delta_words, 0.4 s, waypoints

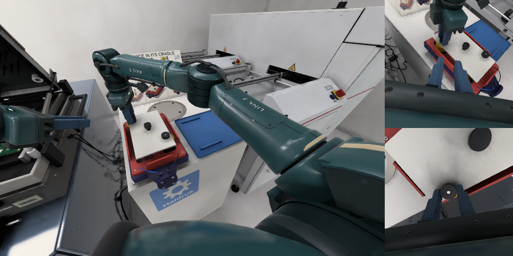R -244 304 415, 1 100 0, 15 0 -99, 29. L -288 201 261, 34 55 76, 92 -1 -40, 20. Base. Head -27 40. Camera 428, 0 65 76, 100 0 0

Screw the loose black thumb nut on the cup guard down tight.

R right 1 cw 17 close 29 L up 1 near 1 B500500500
